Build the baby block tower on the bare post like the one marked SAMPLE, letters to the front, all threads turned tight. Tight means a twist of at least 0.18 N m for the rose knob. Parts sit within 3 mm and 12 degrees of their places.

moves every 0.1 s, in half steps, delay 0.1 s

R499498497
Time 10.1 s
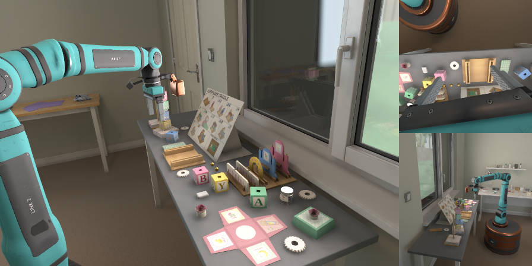C520 R451577509500600500450500586110

E492503
E473510
E444521
E412534
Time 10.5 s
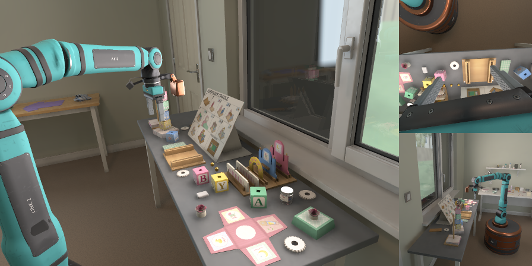C520 R451577509500600500450500586110

E383545
E361553
E347558
E342560
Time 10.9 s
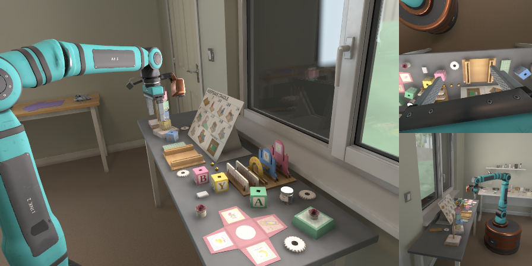C520 R451577509500600500450500586110

E347558
E361553
E383544
E413533
